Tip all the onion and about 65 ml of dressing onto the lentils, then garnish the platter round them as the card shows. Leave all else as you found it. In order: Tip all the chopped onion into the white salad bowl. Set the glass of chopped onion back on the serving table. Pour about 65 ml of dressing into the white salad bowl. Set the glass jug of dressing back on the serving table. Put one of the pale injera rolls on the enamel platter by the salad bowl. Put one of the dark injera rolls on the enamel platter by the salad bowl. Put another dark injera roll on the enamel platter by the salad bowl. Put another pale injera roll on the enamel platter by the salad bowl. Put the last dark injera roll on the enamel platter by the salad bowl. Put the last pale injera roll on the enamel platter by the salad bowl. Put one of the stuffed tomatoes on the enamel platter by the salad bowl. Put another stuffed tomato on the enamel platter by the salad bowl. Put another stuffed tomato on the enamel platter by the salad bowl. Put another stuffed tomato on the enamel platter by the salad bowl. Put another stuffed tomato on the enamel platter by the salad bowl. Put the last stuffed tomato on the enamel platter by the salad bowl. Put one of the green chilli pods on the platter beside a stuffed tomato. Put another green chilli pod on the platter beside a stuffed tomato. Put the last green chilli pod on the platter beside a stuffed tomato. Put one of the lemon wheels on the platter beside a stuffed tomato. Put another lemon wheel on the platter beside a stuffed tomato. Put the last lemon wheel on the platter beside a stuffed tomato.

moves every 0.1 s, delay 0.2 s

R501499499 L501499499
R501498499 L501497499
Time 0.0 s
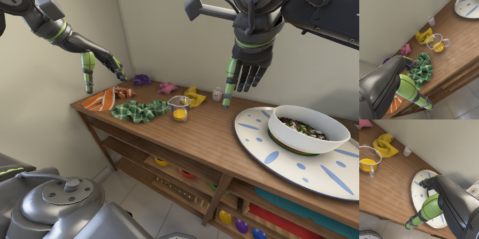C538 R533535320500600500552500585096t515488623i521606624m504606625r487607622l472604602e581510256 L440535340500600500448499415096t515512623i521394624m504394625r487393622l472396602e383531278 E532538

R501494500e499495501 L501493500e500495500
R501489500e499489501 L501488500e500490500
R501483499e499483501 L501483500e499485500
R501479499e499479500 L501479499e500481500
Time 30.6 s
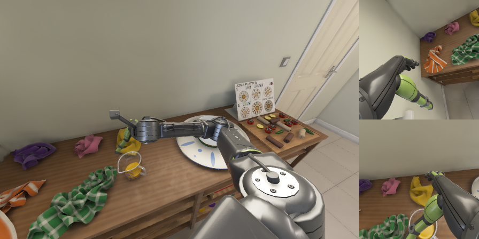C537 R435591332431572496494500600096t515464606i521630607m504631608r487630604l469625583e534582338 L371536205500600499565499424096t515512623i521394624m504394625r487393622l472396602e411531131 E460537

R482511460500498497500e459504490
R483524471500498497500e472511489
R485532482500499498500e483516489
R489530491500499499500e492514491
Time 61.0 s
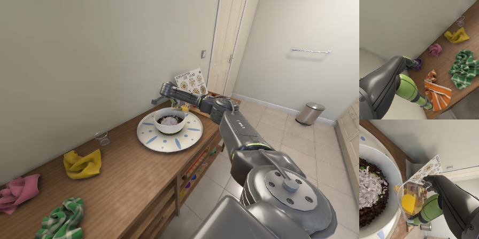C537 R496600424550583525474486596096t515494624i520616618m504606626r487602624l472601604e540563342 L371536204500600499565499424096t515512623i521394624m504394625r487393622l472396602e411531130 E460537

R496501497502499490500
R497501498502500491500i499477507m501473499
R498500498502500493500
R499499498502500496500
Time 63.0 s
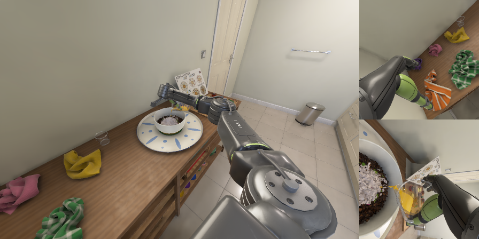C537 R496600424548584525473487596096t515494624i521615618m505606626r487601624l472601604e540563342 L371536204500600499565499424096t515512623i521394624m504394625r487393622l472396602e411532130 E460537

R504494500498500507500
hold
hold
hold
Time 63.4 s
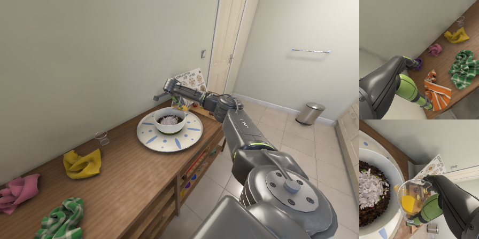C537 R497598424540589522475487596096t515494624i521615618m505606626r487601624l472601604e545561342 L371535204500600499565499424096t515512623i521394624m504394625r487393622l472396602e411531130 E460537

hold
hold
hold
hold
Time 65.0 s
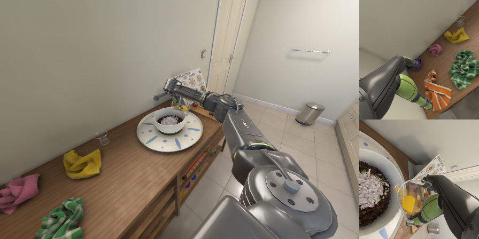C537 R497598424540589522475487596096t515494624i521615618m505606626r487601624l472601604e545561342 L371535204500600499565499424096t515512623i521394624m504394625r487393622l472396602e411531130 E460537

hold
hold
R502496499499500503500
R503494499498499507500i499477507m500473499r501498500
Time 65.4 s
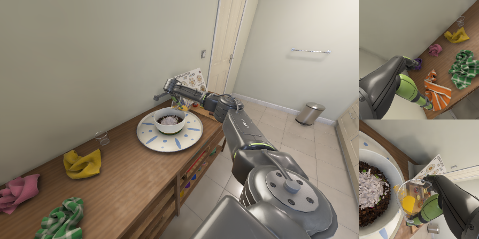C537 R497598424540589522475487596096t515494624i521615618m505606626r487601624l472601604e545561342 L371535204500600499565499424096t515512623i521394624m504394625r487393622l472396602e411531130 E460537

R505492500497499512500
R506491499496499515500
R503490494495499517500
R496489487495499517500
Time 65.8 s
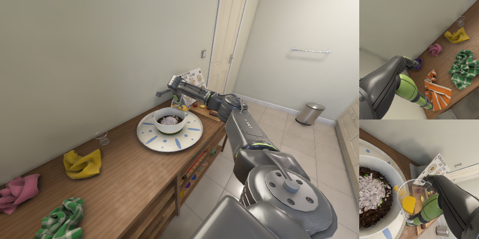C537 R498597424525595518475488596096t515494624i521615619m504606626r488602624l472601604e550561341 L371535204500600499565499424096t515512623i521394624m504394625r487393622l472396602e411531130 E460537

R486488477496499517500
R479489468496500515500
R475490463496500513500
R474490463497500512500
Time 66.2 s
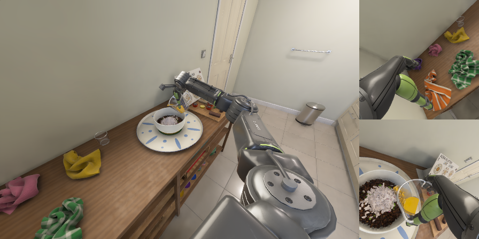C537 R492593415500599512477489597096t515494624i521615619m504606626r487602624l472601604e558562339 L371535204500600499565499424096t515512623i521394624m504394625r487393622l472396602e411531130 E460537

R475493463497501511500e506501498
R474495463497501510500e503500499
R474497463498501508500e499502500
R474499463499501506500e496503501
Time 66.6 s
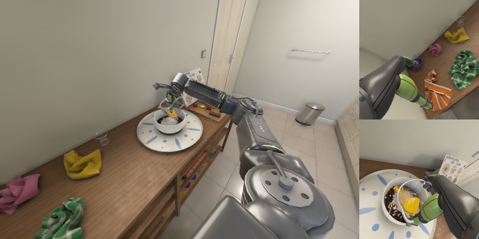C537 R479591398482598507480489597096t515494624i521615619m504606626r487602623l472601604e561563339 L371536205500600499565499424096t515512623i521394624m504394625r487393622l472396602e411531130 E460537

R474499463499501505500
R474500462499502505500
R473500462499502505500
R474501463499501504500
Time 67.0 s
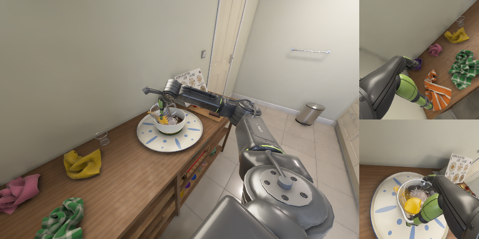C537 R467592382474596506484489598096t515494624i521615619m503606626r487602623l472601604e558565339 L371536205500600499565499424096t515512623i521394624m504394625r487393622l472396602e411531130 E460537

R474501463499501504500
R474501463499502504500
R474501463499502504500e476505503
R474500463499501504500e475503503
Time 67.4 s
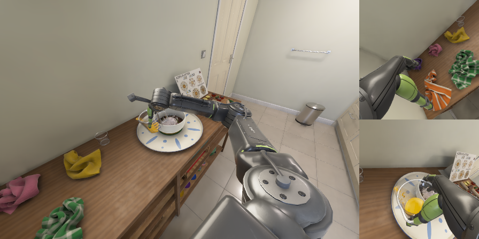C537 R456593368469595506487490599096t515494624i521615619m503606626r487602623l472601604e550569341 L371536205500600499565499424096t515512623i521394624m504394625r487393622l472396602e411531130 E460537

R474500463499501505500e472506501
R474501463499501505500e470508500
R474501463499501505500e469506499
R475502463499501504500
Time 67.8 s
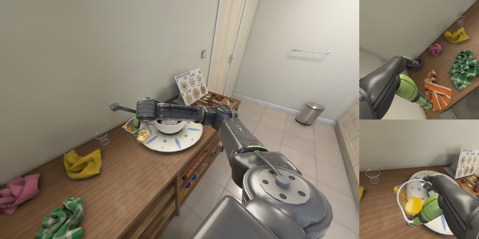C537 R444594352462592505489490599096t515494624i521615619m503606626r487602623l472601604e539571341 L371536205500600499565499424096t515512623i521394624m504394625r487393622l472396602e411531130 E460537

R475503464499502504500
R475507464499502504500
R475509464499501505500
R476512465499501505500t500536502i497477507r501496501e468512489
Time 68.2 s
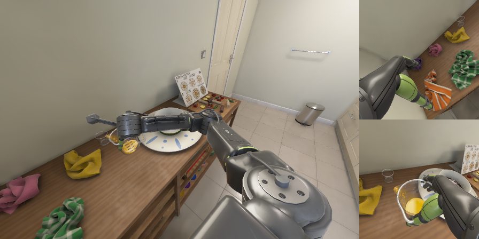C537 R433597337456590505493491599096t514494624i522615619m503606626r487602623l472601604e524576339 L371536205500600499565499424096t515512623i521394624m504394625r487393622l472396602e411531130 E460537

R477515466499501504500e468512487
R478518468500501504500e470514485
R478522469500501504500e472516483
R479524471500501503500e475516482
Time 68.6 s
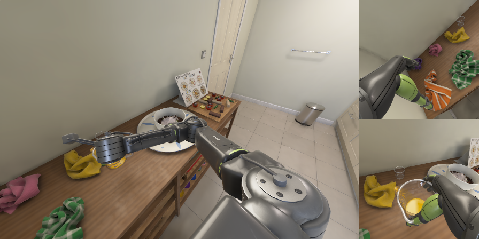C537 R421605320450586505495492600096t515494624i521615619m503606626r487602624l472601604e511581334 L371536205500600499565499424096t515512623i521394624m504394625r487393622l472396602e411531131 E460537

R482526473499501503500e479517482
R486526478499500503500e485516484
R491525484500500502500e490514487
R495523490e494512490
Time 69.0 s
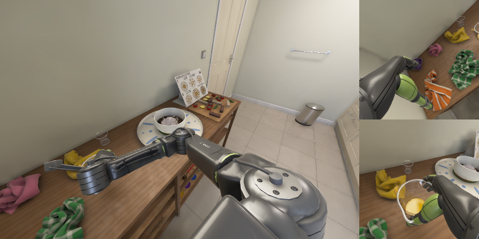C537 R413618310447584504496493600096t515494624i521615619m503606626r487602624l472601604e502589326 L371536205500600499565499424096t515512623i521394624m504394625r487393622l472396602e412531131 E460537

R498520494500500501500e497510492
R500517497e500508495
R500513499e500506496
R502513499e500506496
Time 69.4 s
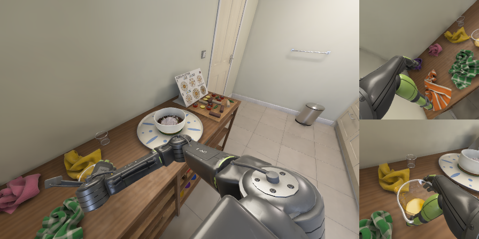C537 R411626308446584505497492600096t515494624i520615619m503606626r487602624l472601604e501594323 L371536205500600499565499424096t515512623i521394624m504394625r487393622l472396602e412531131 E460537

R502511500e501505497
R502510500e501504498
hold
R502502499
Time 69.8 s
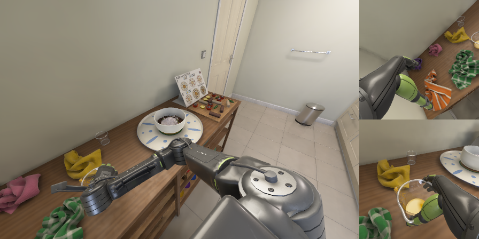C537 R411631308445584505497492600096t515494624i520615619m503606626r487602624l472601604e502596322 L371536205500600499565499424096t515512623i521394624m504394625r487393622l472396602e411531131 E460537

hold
hold
R501502500t499527503i498483506m502482501r501498500
Rt499509502i499494503m501493501r500499500
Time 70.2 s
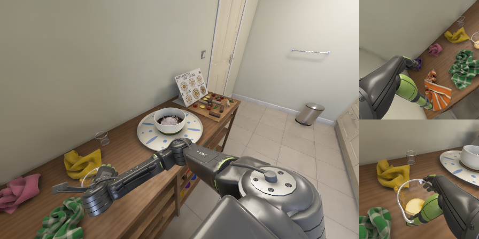C537 R411631308445584505497492600096t515494624i520615618m503606626r487602624l472601604e502596322 L371536205500600499565499424096t515512623i521394624m504394625r487393622l472396602e411531131 E460537

Rt500499500i500501499m500501499r500501500l500501500
Rt500498500i500502498m500503498r500503499l500502499
Rt500498500i500503497m500505497r500505498l500504498
Rt500488494i500511490m500512491r501521488l500514490
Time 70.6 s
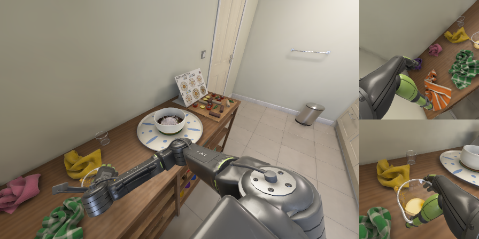C537 R411632308445584505497492600096t515489623i521619616m503609625r487603623l472601604e502596322 L371536205500600499565499424096t515512623i521394624m504394625r487393622l472396602e411531131 E460537

Rt501473481i500513488m501523482r501526482l498521482
R501500501t499471474i500510491m501515487r501520485
Rt499482482i500503498m501510491r500508492
Rt499497497i500499502r500503497
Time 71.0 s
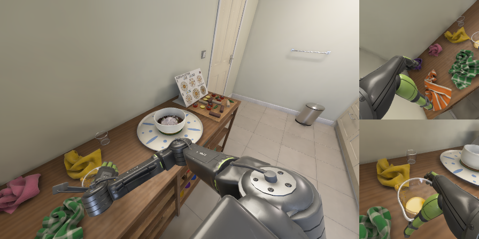C537 R411632308446584505497492600096t516462605i521632605m504629610r488629606l471620589e502596322 L371536205500600499565499424096t515512623i521394624m504394625r487393622l472396602e411531131 E460537

Rt499501501l499504496
Rt500501501l499504496
Rl499503496
R501498499
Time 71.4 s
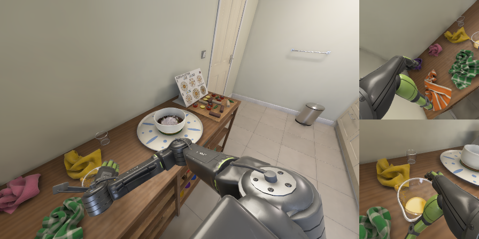C537 R411632308446584505497492600096t515463605i521630607m504630608r487631605l470624585e502596322 L371536205500600499565499424096t515512623i521394624m504394625r487393622l472396602e411531131 E460537

R502497500
R506490501
R512482503
R517472503
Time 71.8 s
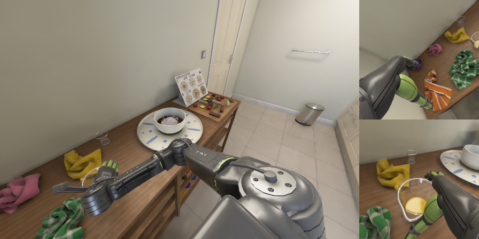C537 R411631308446584505497492600096t515463606i521630607m504631608r487631604l470623586e503596322 L371536205500600499565499424096t515512623i521394624m504394625r487393622l472396602e411531131 E460537

R522465503e509485514
R528463510501496497500
R533467519502492494500
R537476529502488492500
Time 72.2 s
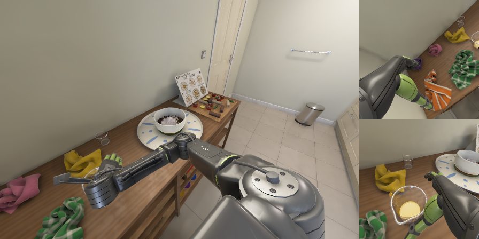C537 R420617310447585504495492600096t515463606i521630607m504631608r487631604l470623586e508590329 L371536205500600499565499424096t515512623i521394624m504394625r487393622l472396602e411531131 E460537

R538484535503486491500e551474525
R538489537504485490500e554473520
R538491537505485490500e556475514
R538494536505485491500e556478507
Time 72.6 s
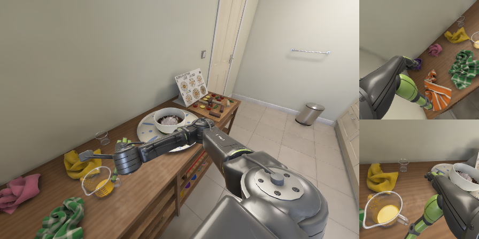C537 R436610324458591499474489596096t515463606i521630607m504631608r487631604l470623586e529579339 L371536205500600499565499424096t515512623i521394624m504394625r487393622l472396602e411531131 E460537

R538496536506485491500e556480502
R538498536507484491500e554481497
R539500537507485491500e551483493
R539501537507485492500e547483490
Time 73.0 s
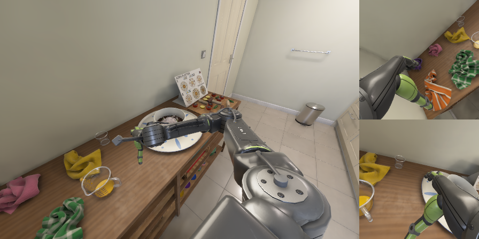C537 R454609342473596500448486584096t515463606i521630607m504631608r487631604l470623586e552571340 L370536205500600499565499424096t515512623i521394624m504394625r487393622l472396602e411532131 E460537

R538501536507485492500
R537500534508485492500
R534500531507486493500
R527501525505489495500
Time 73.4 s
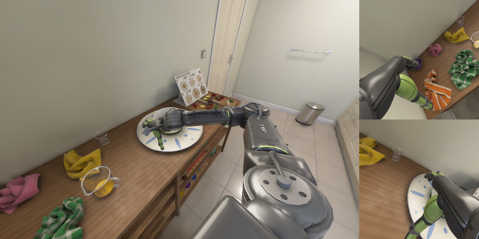C537 R468609355483598505432484571096t515463606i521630607m504631608r487631604l470623586e571564335 L371535205500600499565499424096t515512623i521394624m504394625r487393622l472396602e411531131 E460537

R518500517504493496500
R509500509
R503500503501499499500
R501500500
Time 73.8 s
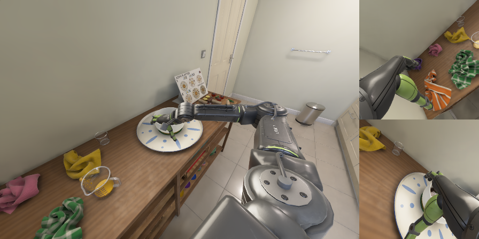C537 R476609364488599509423485562096t515463606i521630607m504631608r487631604l470623586e577562332 L370535205500600499565499424096t515512623i521394624m504394625r487393622l472396602e411531131 E460537

hold
hold
hold
hold
